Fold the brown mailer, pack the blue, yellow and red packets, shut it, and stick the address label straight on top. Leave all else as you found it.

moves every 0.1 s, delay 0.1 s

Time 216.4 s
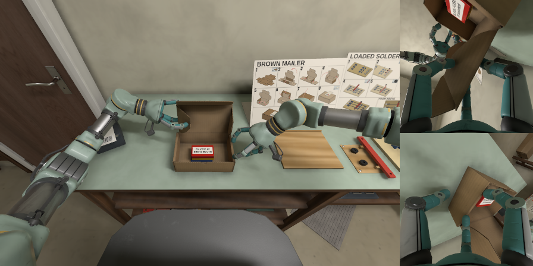C548 R540633340443582502418443506070t500457646i537523646m463520646e620560293 L488613365595531497474584548047t500533645i528484645m475486645e412601299 E500549

Ri498484500 Lt500496500i494503499m504502500
Li494503499
Rm498501501 Lt500497499m504502499
Lt500497500i494503499m505502499
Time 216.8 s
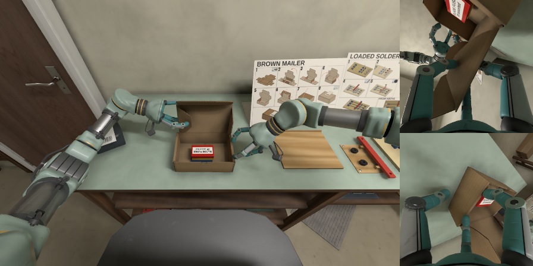C548 R540633340443582502418443506070t500457646i537523647m463520647e620560293 L489613365595531497474584548039t500528645i524486646m478488645e412601299 E500549

Ri498483500 Lt500497500
Li494503498
Lt500497499i494503498m504502499
Ri498483499 Li494503498m504502499
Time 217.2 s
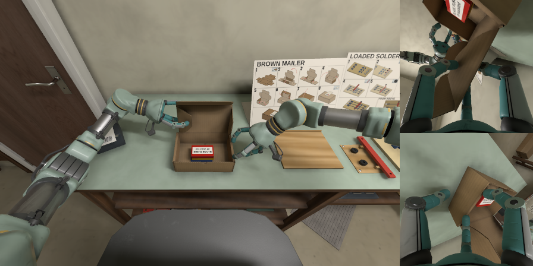C548 R540633340443582502418443506070t500457646i537523647m463521647e620560293 L489613365595531497474584548033t500525645i522487646m480489645e412601299 E500549

Rm498502500 Lt500498500m504501499
Lm504501499
Ri498482498 Lt500499500i495503499
Ri498482499 Lt500499500m504501499
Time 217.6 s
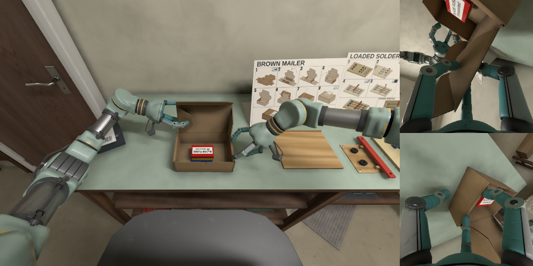C548 R540633340443582502418443506070t500457646i537523647m463521647e620560293 L489613365595531497474584548028t500522645i520488645m481491645e412601299 E500549

Lt500498500i495503499
Lm504501499
Ri498481499m498503501 Li495503498m504501499
Lt500497500i494504498m506502499
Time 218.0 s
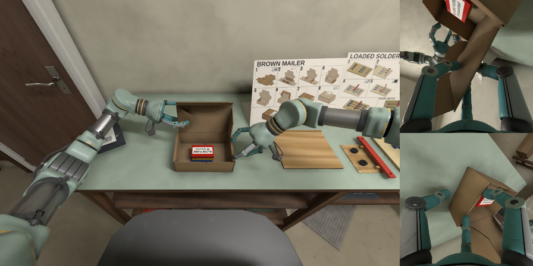C548 R540633340443582502418443506070t500457646i537523647m463521646e620560293 L489613365595531497474584548025t500521645i519489646m483491644e412601299 E500549

Lt500497499i493504497m507502498
Lt500496499i492505497m508503498
Lt500495498i491505496m508503497
Lt500495498i490505496m508503497
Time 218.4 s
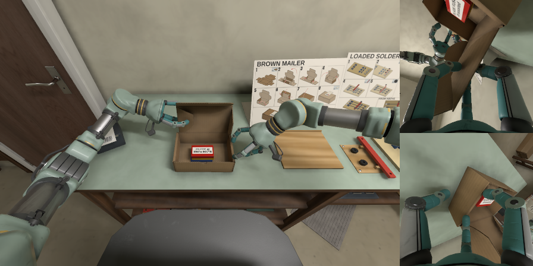C548 R540633340443582502418443506070t500457646i538523647m463521646e620560293 L489613365595531497474584548018t500518644i516491645m486493644e412601299 E500549

Ri497480498m498504501 Lt500495498i490505495m508504496
Lt500495499i491505496m508503497
Lt500498500i494504498m505501499
Lt500498500
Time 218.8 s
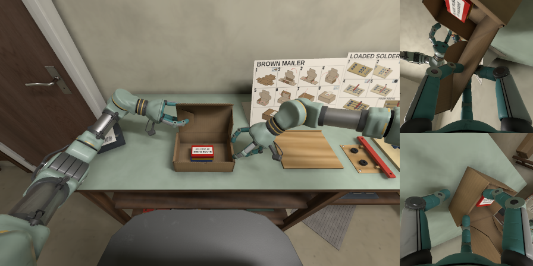C548 R540633340443582502418443506070t500457646i538522647m463521647e620560293 L489613365595531497474584548009t500513643i512493644m491497643e412601299 E500549

Lt500497499i492505496m505500498
Ri497480498 Li492505496m506501498
Ri497479498 Lt500496499
Rm498504501
Li491505496m506501498
Li491506495m507501497
Li490506495
Rm498505501 Lt500496498
Lm507500497
hold
L500500501
Ri496479497
L500500502i490507495
hold
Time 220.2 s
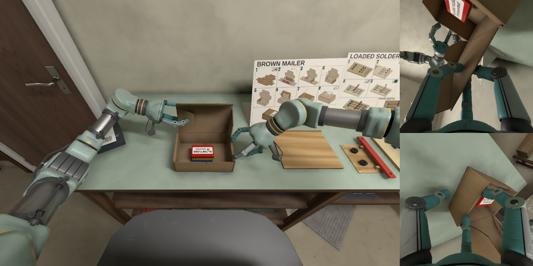C548 R540633340443582503418443507070t500457646i538522647m463521647e620560293 L489613365595531497474584548007t500512644i512493645m491497644e412600299 E500549

Li490507494m508500497
Ri496478497 L500500500
Li489508493m509500496
Lt500495498i488508493m509502495
Lt500498499i494504497m505500498
Lt500501500i500500501m500500501
Lt500502500i501499500m498499500
Ri495478497 Lt500503500i502499500m497498500
Lt500504500i503499499m497497499
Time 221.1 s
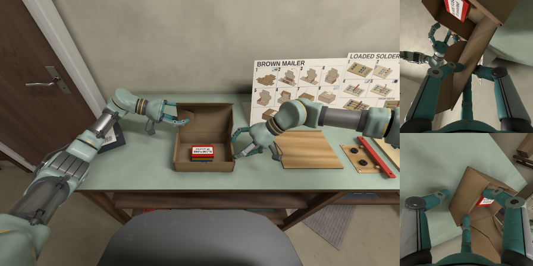C548 R540633340443582503418443507070t500457646i538522646m463521647e621560293 L489613365595531497474584548009t500513644i513492646m490497644e413600300 E500549

Rm497505500 Lm497498500
Li502500499
Li501500500
Ri495478498 L498499500t500506502i506497501m493495502
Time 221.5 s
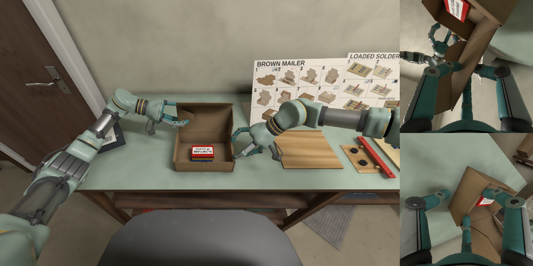C548 R540633340443582503418443507071t500457646i537521646m462523646e621560293 L489614365595531497474584548017t500516644i516490645m487495644e413600300 E500549

Rm499503501 L495499500t500505502i504498501m495496502
Rm499502501 L488499499t500510502i510495501m490493502
Rm500500501 L479499499t500505501i506498501m496496501
Rm502497500 L472499499t500508501i509496500m492495501
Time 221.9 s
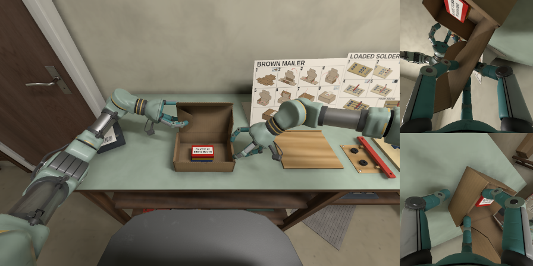C548 R539632340443582502418443506072t500457646i537521646m461525647e620560293 L487613365595531497474584548031t500523646i523486646m481490646e412600299 E500549

Rm502496499 L467499499t500502500i503499500m497498500
Ri495480498 L467499499t500507500i507496499m493496500
Rm502496499 L466499498t500502500i499500500m498499500
L467499498t500507500i501499500m494496500
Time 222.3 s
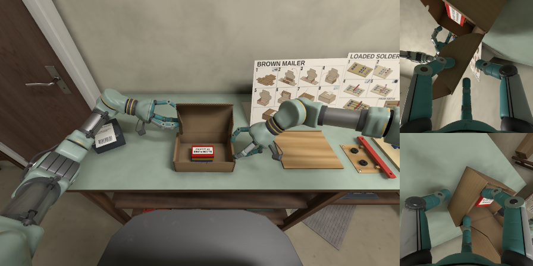C548 R539632340443582502418443506070t500457646i537520646m462523647e620560293 L478613365595531497474584548046t500529647i530483647m475486646e407598298 E500549

Ri496481499 L467499498
Ri496482499m502496500 L474499499
L483499499
hold
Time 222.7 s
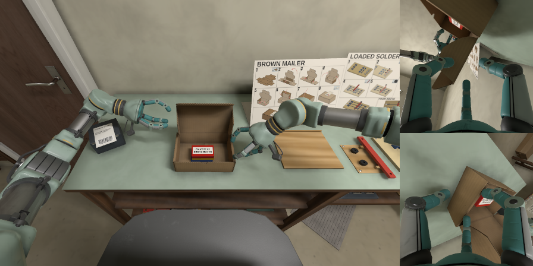C548 R539632340443582502418443506070t500457646i537520646m462522646e620560293 L468614365595531497474584548055t500536647i531483647m469482646e402596297 E500549

Ri496483499
Rm502496500
Ri496484499
Lt500501500i501499500m499500500
L502498506504500501500t500503500i502498500m498499500
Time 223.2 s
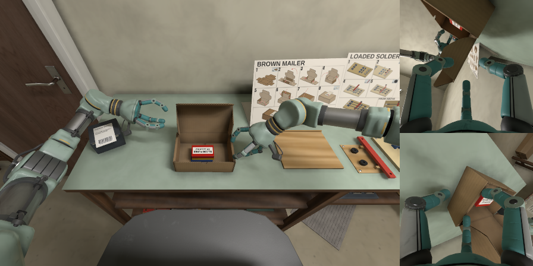C548 R539632340443582502418443506069t500457646i537520646m463522647e620560293 L466614365595531497474584548056t500536647i531482647m469482646e401595297 E500549

Ri496485499m502495500 L505497517510500503500t500501500i501499500m499499500
L508496526516501505500t500504500i504498500m496498500
L510496531519501506500t500501500i501499500m499499500
Ri496486500 L511495531520501507500t500506500i505497500m495497500
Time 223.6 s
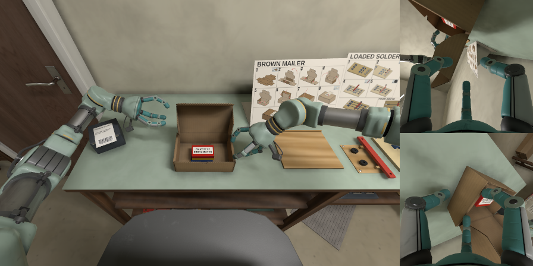C548 R539632340443582502418443506069t500457646i537520646m463522647e621560293 L467613370594534500472577557062t500539647i534481647m466481646e404593299 E500549

L512496530520500507500t500501500i501499500m499499500
L514496526520501506500t500506500i506497500m494497500
Ri496486499 L516497522519502506500t500501500i501499500m499499500
Ri496487499m502494499 L518497517517505505500t500507500i506496500m494496500
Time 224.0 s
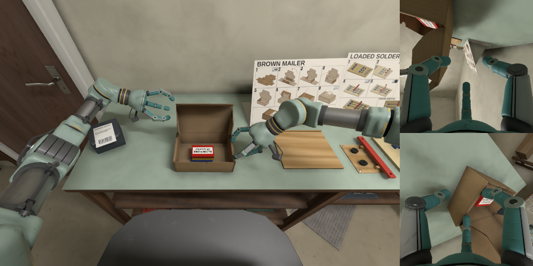C548 R539632340443582502418443505069t500457646i537520647m463522647e620560293 L471612380592539507468561572071t500544647i537478647m463478646e409589305 E500549

L521498512515507505500t500501500i501499500m499499500
L524498507513509505500t500507500i507496500m493496500
Ri496488500m502494500 L526499503512510504500t500501500i501500500m499500500
L527499500512511504500t500507500i507496500m493496500
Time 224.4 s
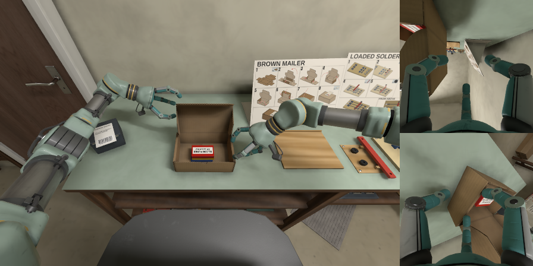C548 R539632340443582502418443505070t500457646i537520646m463522646e620560293 L477612384590543507472547584081t500549647i542476647m458476646e415586309 E500549

Rm502493500 L528500498512511504500t500501500i501500500m499500500
Ri496488500 L528500496512511504500t500507500i507496500m493496500
L527500496512511504500t500501500i501500500m499500500
L527500496512511504500t500508500i507496500m493496500
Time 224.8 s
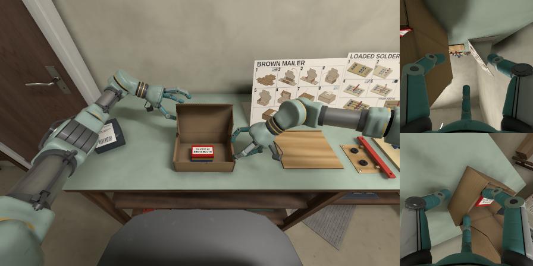C548 R539632340443582502418443505070t500457646i537521646m463522647e620560293 L486612383589546502481534592091t500554647i546473647m454473647e421584312 E500549

Ri496489500 L527501496512511504500t500503500i501499500m499500500
Rm501492499 L527501495512511504500t500508500i507496500m493496500
L527501495512511504500t500502500i501500500m499500500
L527501494512511504500t500507500i507496500m493496500
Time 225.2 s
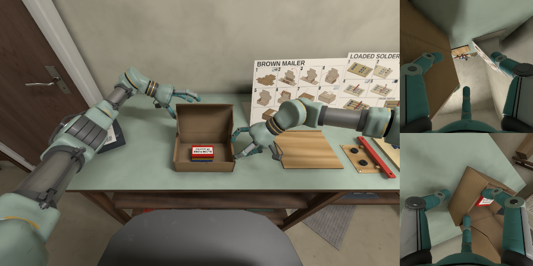C548 R539632340443582502418443505070t500457646i537521646m463522647e620560293 L494613382587550497491521597102t500560647i551471647m449471647e427582314 E500549

L527502494512511504500t500502500i501500500m500499500
L526502494512510504500t500506500i507496500m493496500
L526502493512510504500
L521502490511509503500
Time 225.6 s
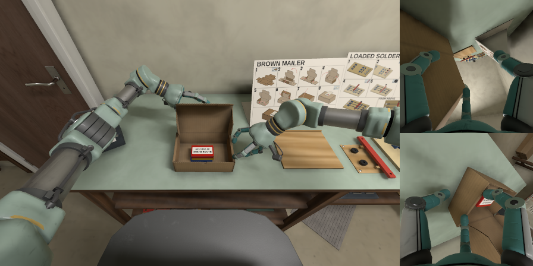C548 R539633340443582502418443506068t500457646i537523647m464516646e620560292 L502614380584554494502508600113t500565647i556468647m445468647e432581316 E500549

Rm500500501 L514503485510508501500e502511498
Ri497486500 L507504483511508500500e495517493
Ri497485500m499501501 L503504483514510499500e491516492
Rm499502500 L501505484517512499500
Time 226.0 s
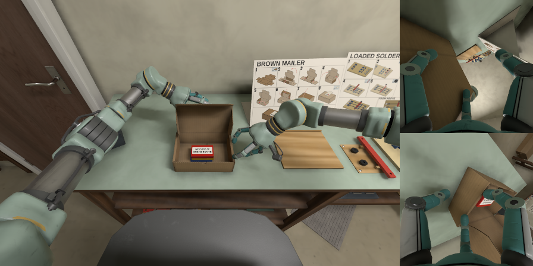C548 R540633340443582502418443506068t500457646i537523647m464516646e620560292 L507615376583556493511496599119t500567647i559466647m441467647e433583315 E500549

Rm498503500 L501506485519513498500
Ri496484499m498504500 L500508484520514498500m500499500
Rm499505501 L500510484521514498500
Rm499505501 L499514481520514498500m500498500
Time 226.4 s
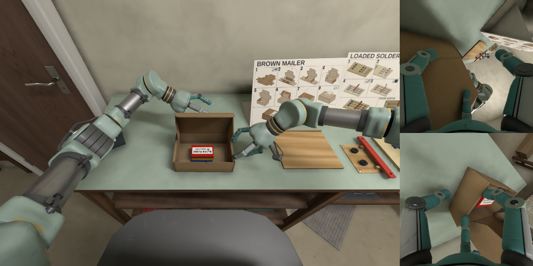C548 R540633340443582502418443506069t500457646i537523647m463518646e620560292 L508617371583556493525476594119t500567647i559466647m441468647e429588312 E500549

Ri497483499m499505501 L499518479520514498500m501496500
Rm499505501 L499517480516511499500
Lm502494500
Ri496482499m499504501 L498506493m502494499
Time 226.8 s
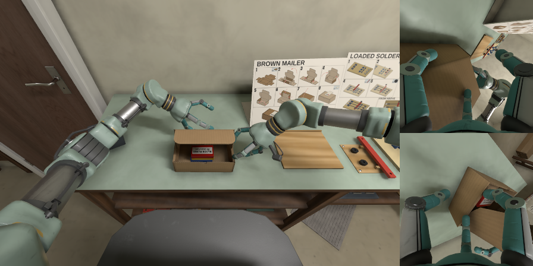C548 R540633340443582502418443506070t500457646i537523647m463520646e620560292 L508622366583556493536458583119t500567647i559466647m440469647e425593309 E500549

L499502497502502500500m502493499
Ri496481498m499504500 Lm502493499
Lm502493500
Lm502493500
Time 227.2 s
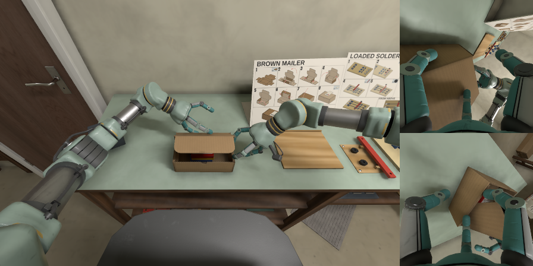C548 R540633340443582502418443506070t500457646i537523647m463522647e620560292 L507623365583556492538455581119t500567647i559466647m441468646e424594308 E500549

Rm498503501
Ri496480498
Lm502494499
R504504498
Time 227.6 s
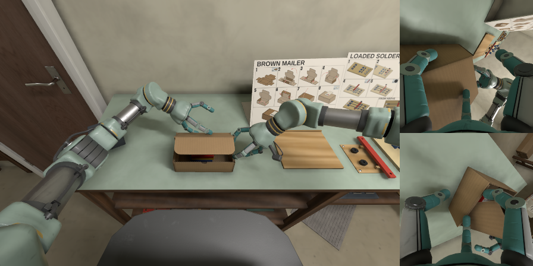C548 R540633340443582502418443506070t500457646i537523646m463522646e620560292 L507623365583556492538456581119t500567647i559466647m441466647e424594308 E500549

R511496498502498497500
R521490496503495497500t500499500i497480498m497503501
R529486491505490497500i499488499m499500500 Lm501496500
R525481481508483498500t500497500i504510501m499499499
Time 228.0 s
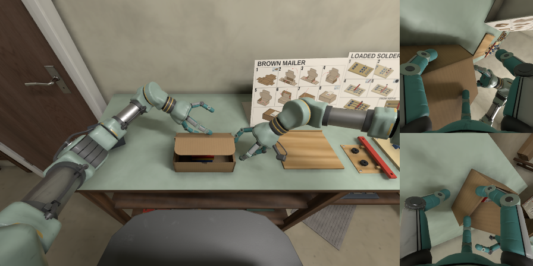C548 R544632339445583502417445503067t500457646i535505645m461525647e622559290 L508623364583556492538456581120t500567647i559466647m441464646e424594307 E500549

R512481469513475498500i506514501
R498481460517469497500t500497500i506514501m498500499 L499499497m502498501
R490482455519466497500i503509500m498500500
R488482455520465496500t500497500i503507500m497501500 Lm502500501
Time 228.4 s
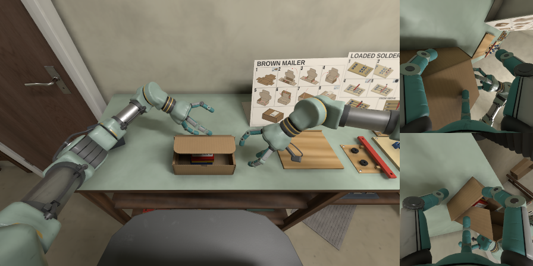C548 R547626330447585499418449474075t500454646i540519646m460524646e627555284 L507623364582556492538456581120t500567647i559466647m441463646e424594307 E500549

R489483455519464497500i502504500e507486492 Lm502500500
R489483456520464497500t500496500i503503500m497502500
R489485457519464497500 Lm502500500
R487486460520464497500t500496500i503502500m497502500
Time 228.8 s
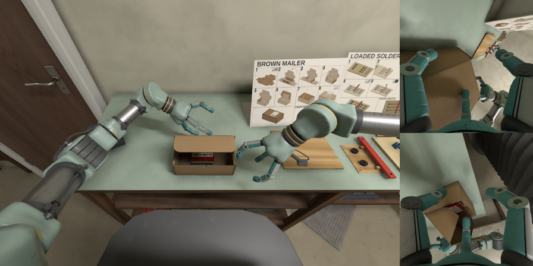C548 R544622316451587498434462435083t500450646i543525646m457525647e630551281 L507623364583556492538456581119t500567647i559466647m442465647e424594307 E500549

R484487465520464497500
R478488469518466497500t500496500i504502500m496502500
R470489473515472497500
R461490476512477498500t500495500i505503500m495503500e473490533 Lm501499500
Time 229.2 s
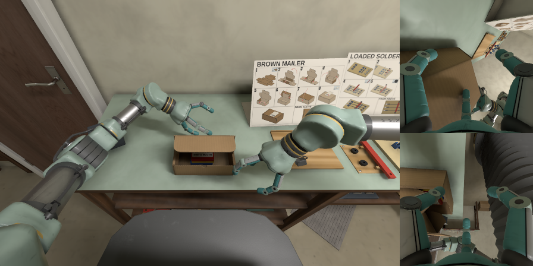C548 R539618306454589499464480409091t500446646i546527646m454527647e630548281 L507624365582556492538456581119t500567647i559466647m442466647e424594307 E500549

R453490480510482498500e463490542
R446490483508485499500t500495500i505503500m495503500e451490548
R440490486507486499500
R436491489507487499500t500495500i504502500m496502500
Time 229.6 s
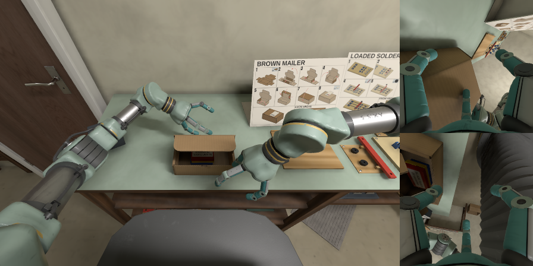C548 R525615300457590500483491402102t500441646i551530646m449530647e620545292 L507623365582556492538456581119t500567647i559466647m442467647e424594307 E500549

R434492490507487499500
R444493491506489499500i502501500m498501500 Lm500498500
R463495493504493500500
hold
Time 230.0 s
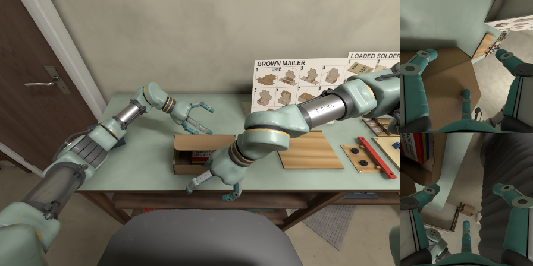C548 R506613297458591500496498400109t500437646i554531647m446531647e600543308 L508623364583556492538456581119t500567647i559466647m442467647e424594307 E500549

hold
hold
Lm500497500
hold
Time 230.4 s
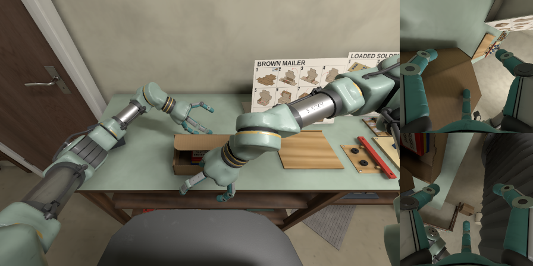C548 R503612297458591500498499400109t500437646i554531647m446531647e595543310 L507623364583556492538455581119t500567647i559466647m442467647e424594307 E500549

hold
R501485500500499500500e504486497 Lm500497500
R502471502e505475494 Lm500496500
R502462506501499500500
R502462511501499500500
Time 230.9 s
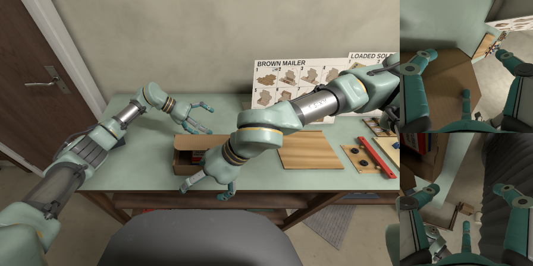C548 R504609297458591500498499400109t500437646i554531647m446531647e595540310 L507623364583556492538456581119t500567647i559466647m441467647e424594307 E500549

R501470519500499500500
R500480527
R500495525
R500507519
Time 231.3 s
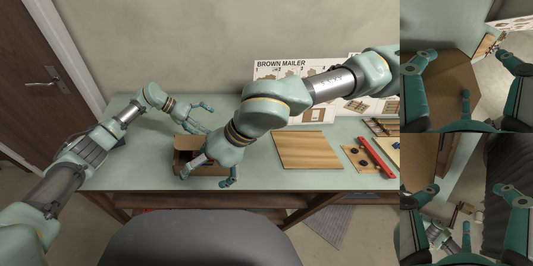C548 R504600303458591500499500400109t500437646i554531647m446531647e597533307 L507623365583556492538455581119t500567647i559466647m441466647e424594307 E500549

R500516507 L499499498500499500500m501498499
R500519500 L499499497500498500500
R500521495 L499499495
R500522494e497515504 L499498494500498500500
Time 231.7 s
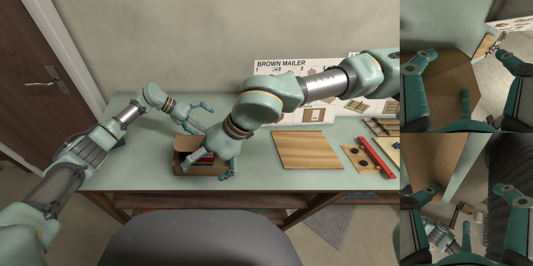C548 R504603307458591500500499400109t500437646i554531647m446531647e598535308 L507623364583556492537456582119t500567647i559466647m441465646e424594307 E500549

R500523494e496514504 L499498493501499500500
R500523495 L499498493m499500501
R500523496 L500499492502501500500m499502501
R500523496 L500499491502502500500
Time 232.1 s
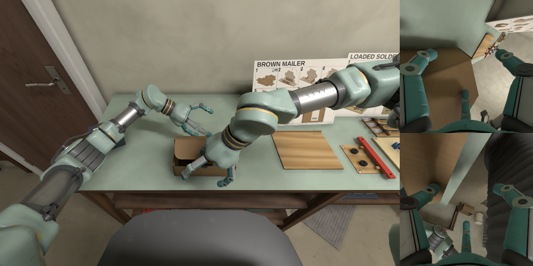C548 R504611306458591500500500400109t500438646i554531647m446531647e597540309 L507624363583556494536455582120t500567647i559466647m442464646e422596306 E500549

R500523498t500499501 L500499491504503500500
R500523501t500498501 L500499492505503500500
R500522504 L500499493506504500500
R500522506t500497500 L499499494506504500500
